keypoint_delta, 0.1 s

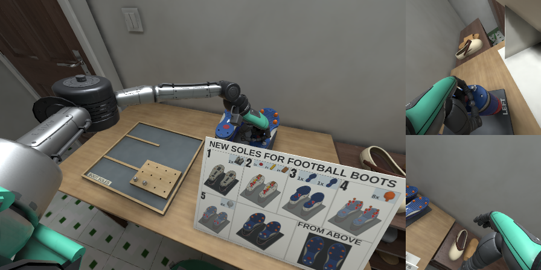R 463 4 208, 0 100 0, 34 0 94, 96, tips 15 -12 123, 21 106 124, 4 106 125, -13 107 122, -28 104 102. L 164 422 385, 0 100 0, -100 0 6, 6, tips 18 -31 106, 18 -61 109, 6 -44 65, -10 -41 58, -22 -41 53. Base. Head 20 39. Camera 555, -3 70 71, 100 4 0

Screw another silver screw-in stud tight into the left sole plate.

R500500500 L500500500495500493504500507t499505500i499495500m500500502r500500500l500500501 B500500500
